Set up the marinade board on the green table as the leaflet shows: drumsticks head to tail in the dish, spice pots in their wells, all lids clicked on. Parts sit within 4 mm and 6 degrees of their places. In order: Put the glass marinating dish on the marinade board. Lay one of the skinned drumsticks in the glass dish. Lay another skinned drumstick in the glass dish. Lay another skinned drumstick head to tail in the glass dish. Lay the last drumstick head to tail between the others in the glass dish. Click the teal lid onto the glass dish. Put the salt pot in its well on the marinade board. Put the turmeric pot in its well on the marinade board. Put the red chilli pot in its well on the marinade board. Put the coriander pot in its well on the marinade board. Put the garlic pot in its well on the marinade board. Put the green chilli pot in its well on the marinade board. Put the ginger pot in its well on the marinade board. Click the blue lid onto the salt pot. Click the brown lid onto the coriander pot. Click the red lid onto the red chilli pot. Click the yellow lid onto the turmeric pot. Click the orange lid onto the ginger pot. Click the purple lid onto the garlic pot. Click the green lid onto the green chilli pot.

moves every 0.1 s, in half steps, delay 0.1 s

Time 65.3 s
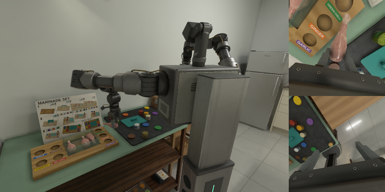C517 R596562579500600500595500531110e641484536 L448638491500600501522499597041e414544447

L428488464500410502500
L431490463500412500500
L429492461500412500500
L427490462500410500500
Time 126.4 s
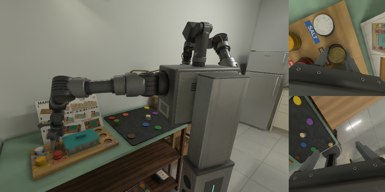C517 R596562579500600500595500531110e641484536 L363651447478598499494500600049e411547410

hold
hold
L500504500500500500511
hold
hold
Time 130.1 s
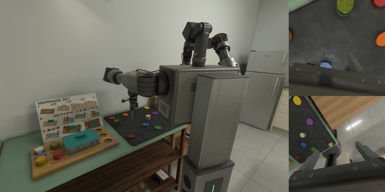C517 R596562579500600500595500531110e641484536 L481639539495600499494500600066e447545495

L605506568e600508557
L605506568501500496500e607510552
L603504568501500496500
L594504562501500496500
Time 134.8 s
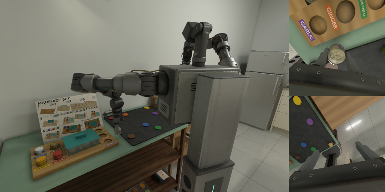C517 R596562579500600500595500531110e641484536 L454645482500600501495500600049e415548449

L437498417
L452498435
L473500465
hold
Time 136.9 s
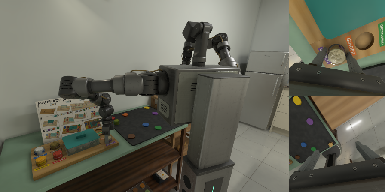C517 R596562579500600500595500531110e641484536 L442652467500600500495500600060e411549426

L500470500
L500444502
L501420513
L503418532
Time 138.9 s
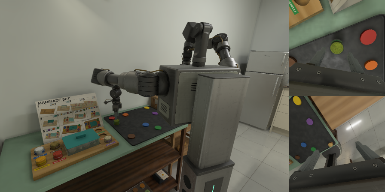C517 R596562579500600500595500531110e641484536 L446641533500600500495500600066e432545480

hold
hold
L500518500
L498538500
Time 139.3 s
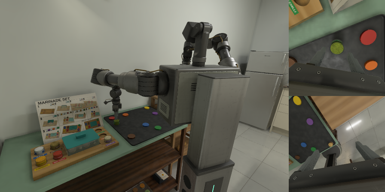C517 R596562579500600500595500531110e641484536 L445641533500600500495500600066e432545480

L497550497
L498548500
L500540500
L500528500
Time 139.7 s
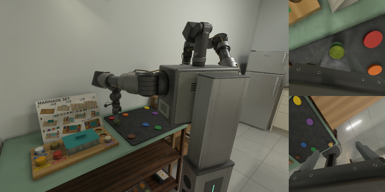C517 R596562579500600500595500531110e641484536 L445649533500600500495500600066e433550481

L500516500
hold
hold
L500500500500500500471
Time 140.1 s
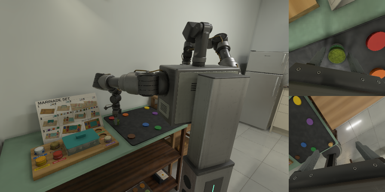C517 R596562579500600500595500531110e641484536 L445653533500600500495500600066e434553482

hold
hold
hold
hold
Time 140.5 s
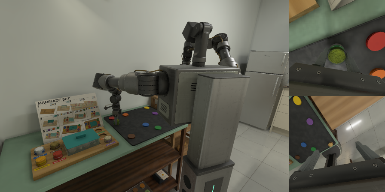C517 R596562579500600500595500531110e641484536 L445653533500600500495500600049e434553482

hold
L496478493
L484458480
L459450455
L437462427
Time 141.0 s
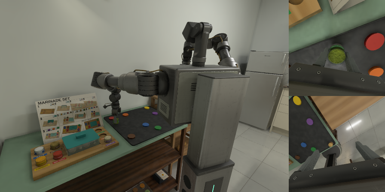C517 R596562580500600500595500531110e641484536 L443648531500600500495500600049e432551480

L421476409e440474408
L418486404e445480405
L416492404e451486402
L419494409e459492404
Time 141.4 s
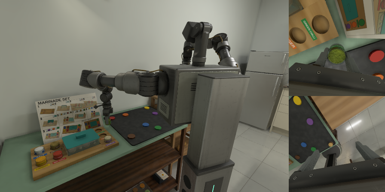C517 R596562579500600500595500531110e641484536 L429644514500600500495500600049e421546464

L434500423e471492425
L452504443
L472504469
L489504487
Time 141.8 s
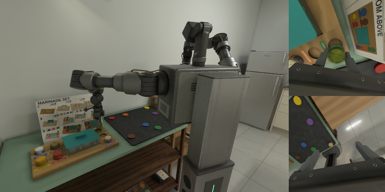C517 R596561579500600500595500531110e641484536 L417644500500600500495500600049e415544448

hold
hold
hold
L498512500
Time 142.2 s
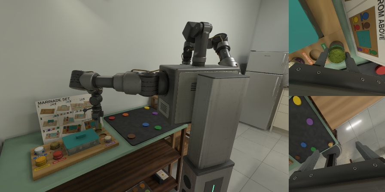C517 R596562579500600500595500531110e641484536 L416644500500600500495500600049e414544447

L498524500
L498530500
L500526500
L500522500
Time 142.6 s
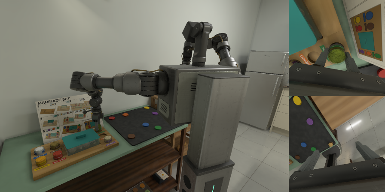C517 R596562579500600500595500531110e641484536 L416649500500600500495500600049e415546448

L502518499
hold
L500504500
hold
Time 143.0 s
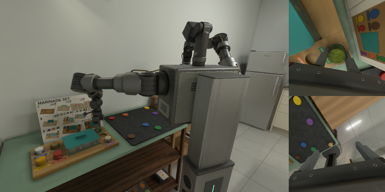C517 R596562579500600500595500531110e641484536 L416652500500600500495500600049e415548449

hold
hold
L500502500500498500512
hold
L500502500500500500500
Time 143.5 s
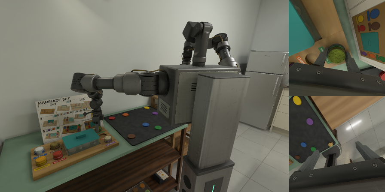C517 R596562579500600500595500531110e641484536 L416652500500600500494500600058e415548449

hold
L500482500
L500454500
L514432501500500498500
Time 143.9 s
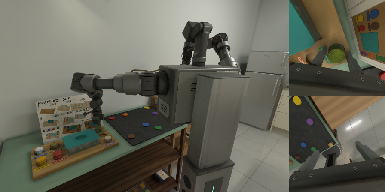C517 R596562579500600500595500531110e641484536 L416650500500600500495500600061e415548449

L542430504501500496500
L576446510499500494500
L603470514499500494500
L621490517498500491506e511498540
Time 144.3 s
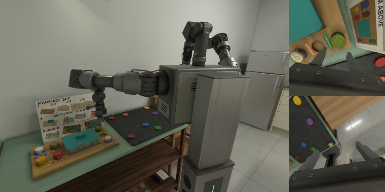C517 R596562579500600500595500531110e641484536 L425638501503600501495500600061e414543446

L627500518500500490500e514504544
L629502518500500490500e519506550
L630502516500500490500e523510559
L628504516500500490500e528510564
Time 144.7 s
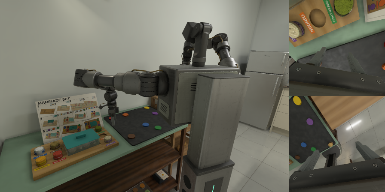C517 R596562579500600500595500531110e641484536 L449638504508600501494500600067e417543454

L629504518501500488500
L628502522501500488500
L628502524500500490500
L625502526500500490500
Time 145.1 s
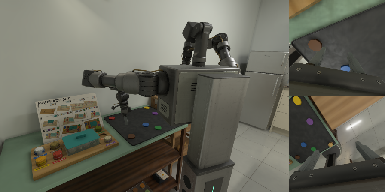C517 R596562579500600500595500531110e641484536 L474639508515599501494500600067e423546467

L627500528500500490500
L625502530500500490500e562516576
L625502530500500490500e568516576
L624502532500500490500e570516570
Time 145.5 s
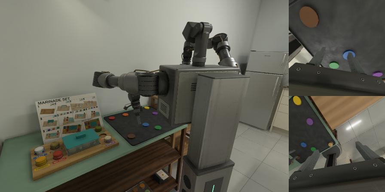C517 R596562579500600500595500531110e641484536 L498639514521598501494500600067e433550482

L624500532500500490500e576520568
L625500536501500488500e581520565
L623502535500500490500
L623502535502500490500
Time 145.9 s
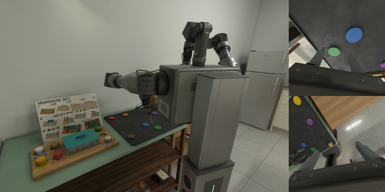C517 R596562579500600500595500531110e641484536 L522639520528596501494501600067e448553495

L623500535502500490500
L623500537502500490500
L624500540500500490500e595516541
L622502539500500490500e596514535
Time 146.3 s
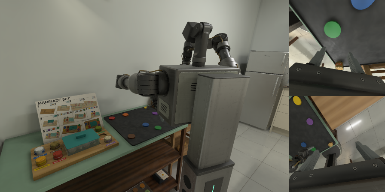C517 R596562579500600500595500531110e641484536 L545640528533594502494500600067e465557505

L620502541500500490500e596514529
L622502541502500490500e601516524
L622500541502500490500e606510521
L611500537502500490500
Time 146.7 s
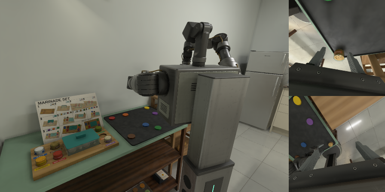C517 R596562579500600500595500531110e641484536 L568640536539592502494501600067e484560511

L589500532502500492500
L557500520
L528498511
hold
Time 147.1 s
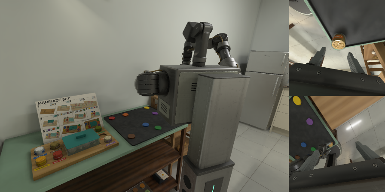C517 R596562579500600500595500531110e641484536 L584640541543590502495500600067e500561513

hold
L498500500500500498500
hold
hold
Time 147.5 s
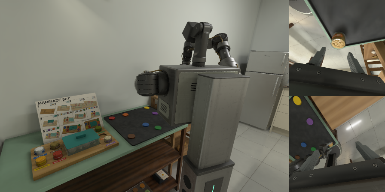C517 R596562579500600500595500531110e641484536 L584640541544590502495500600067e501561513

L498518500
L496536499
L496550499
L498546500
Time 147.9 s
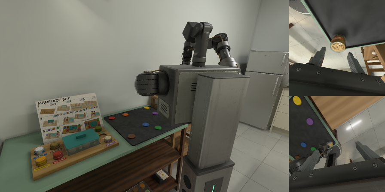C517 R596562579500600500595500531110e641484536 L584644541544590502495500600067e501564513

L500538500
L500528500
L500516500
hold
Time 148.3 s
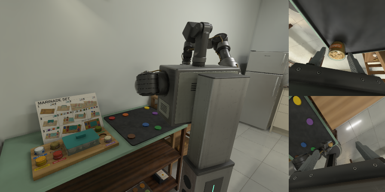C517 R596562579500600500595500531110e641484536 L584651541544590502495500600067e502568512

hold
L500500498500500500471
hold
hold
L498500500
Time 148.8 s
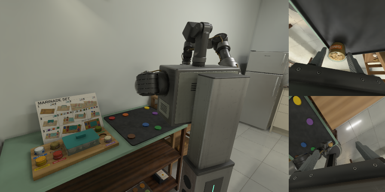C517 R596562579500600500595500531110e641484536 L584652541544590502495500600055e502569511

hold
hold
L500500500
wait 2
L492478498
L479458493500498500500
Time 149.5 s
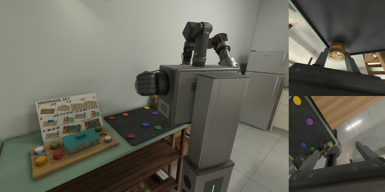C517 R596562579500600500595500531110e641484536 L584652541544590502495500600049e502569511

L445450481e429468504
L411462467500496500500e397474494
L387476459
L381488455498496500500
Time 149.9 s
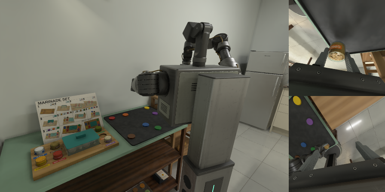C517 R596562579500600500595500531110e641484536 L572644537543590504492500600049e491564512

L379496455498496500500
L381500455
L383500456500496500500e387492448
L381500455500496500500
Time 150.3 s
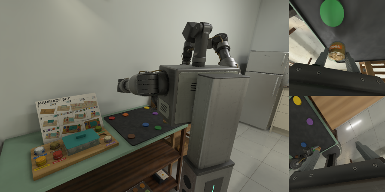C517 R596562579500600500595500531110e641484536 L550643528544590504490500600049e467564505

L381500455500496500500
L383500456498496500500
L381500455
L383500456500496500500
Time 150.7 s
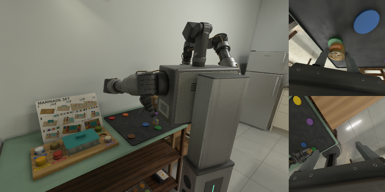C517 R596562579500600500595500531110e641484536 L527643520544590506487500599049e446563492

L383502456500496500500e416480412
L383500456500496500500
L385498456500496500500
L385500456500496502500
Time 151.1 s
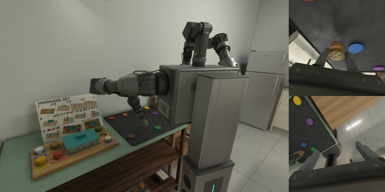C517 R596562579500600500595500531110e641484536 L504643511543590507485500599049e429559475

L383500456500496502500
L383500456500496500500
L381500455498496500500e458474402
L383500456498496500500e466474408
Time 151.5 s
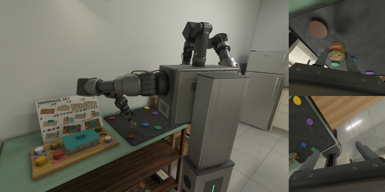C517 R596562579500600500595500531110e641484536 L482643503543590508482500598049e418556455

L383500458500494500500e473476413
L383500456
L383500456500496500500
L381500455500496502500
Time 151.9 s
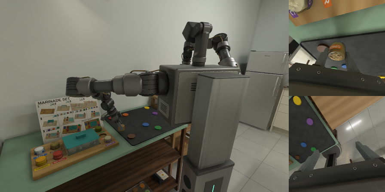C517 R596562579500600500595500531110e641484536 L460643494543590509479500598049e413552438

L383500458500496502500
L387500459500496502500
L404500465500496500500
L426500472
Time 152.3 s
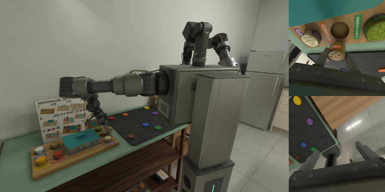C517 R596562579500600500595500531110e641484536 L438643486542590510476500597049e411549426

L459500484500498500500
hold
hold
hold
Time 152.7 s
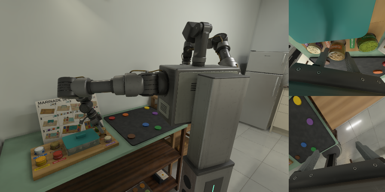C517 R596562579500600500595500531110e641484536 L430643483542590511475500597049e411549422

hold
L500512500
L500524500
L500530500
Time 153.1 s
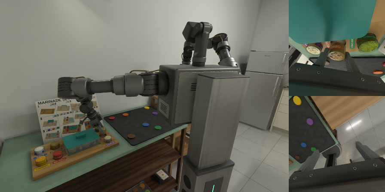C517 R596562579500600500595500531110e641484536 L430645483542590511475500597049e411549423

L500524500
L502522500
L502518500
L500512500
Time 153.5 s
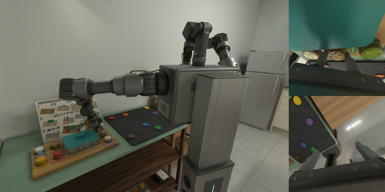C517 R596562579500600500595500531110e641484536 L430650483542590511475500597049e411551425

hold
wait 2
L500502500500500500511
hold
hold
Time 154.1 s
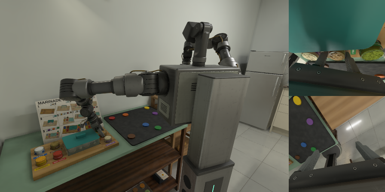C517 R596562579500600500595500531110e641484536 L430650483543590511475500597049e411552425

hold
L500494500
L500468498e496480493
L504442501500500502500
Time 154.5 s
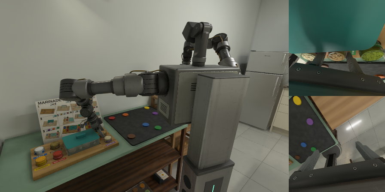C517 R596562579500600500595500531110e641484536 L430651483543590511475500597060e411552425

L524428504499500506500
L553438509498500510500
L584466518496500516500
L602494528493500519511
